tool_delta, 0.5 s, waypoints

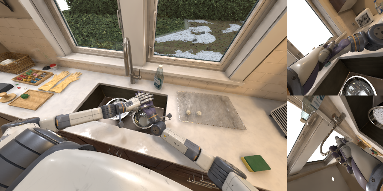R 13 422 401, -23 -88 41, -42 47 77, 30, tips 56 104 74, 27 143 97, 5 154 102, -18 145 97, -40 123 85. L -6 536 366, 53 80 28, -70 60 -38, 29, tips 55 -104 74, 27 -144 97, 4 -153 103, -18 -147 95, -40 -123 85. Base. Head 22 48. Camera 1548, 0 74 67, 100 0 0

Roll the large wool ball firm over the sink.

R499500502500500500499t500500500i500500500m500499500r500500500l500500500 L502528482499500500501t500500500i500500500m500500500r500501501 B500500500
